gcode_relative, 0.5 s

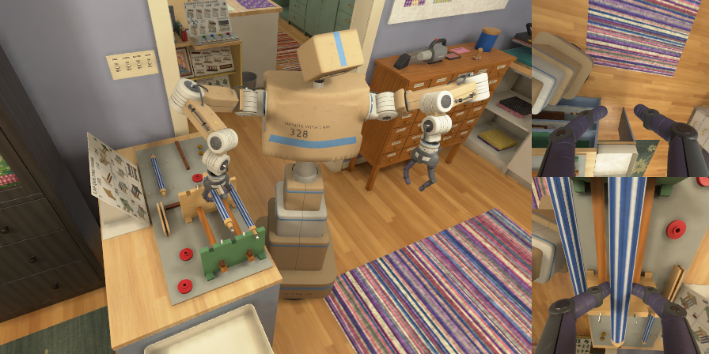R 324 -384 232, -20 -9 -98, 43 -90 0, 20, tips 0 -18 145, 0 19 146. L 317 346 323, 17 0 -99, 79 60 14, 34, tips 0 26 146, 0 -25 147. Base. Camera 1136 -220 1116, -73 2 -69, 0 100 3

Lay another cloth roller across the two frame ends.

T1 G91 G1 X-1.2 Y3.0 Z1.6 A0.1 B0.0 C0.0 S5.8
T1 M100 (thumb) 0.0 -1.2 1.5
T1 M100 (index) 0.0 -0.9 -1.1
T2 G91 G1 X-1.6 Y3.1 Z-0.7 A-0.1 B0.0 C0.0 S34.4
M100 (base) 13.9 6.4 -0.1
